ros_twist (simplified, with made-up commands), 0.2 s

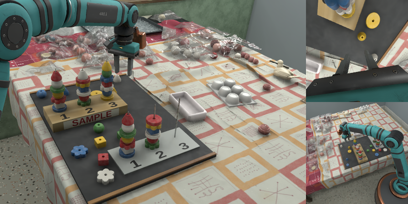R 623 580 102, 0 0 -100, -74 67 0, 44. Camera 337 -487 636, 31 80 -52, 94 -33 7

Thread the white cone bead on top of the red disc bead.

twist: {linear: {x: -0.005, y: 0.207, z: -0.061}, angular: {x: 0.00, y: 0.00, z: 0.00}}
gripper: {position: 0.044}
